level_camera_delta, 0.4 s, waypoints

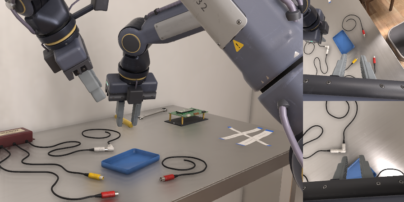R -48 274 1043, -9 93 36, 95 -2 30, 26. L -97 157 820, 43 79 44, 29 34 -89, 30. Camera 361, 1 21 98, 100 -4 0

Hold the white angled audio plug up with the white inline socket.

R461529510507510505500 L488502518506473480500
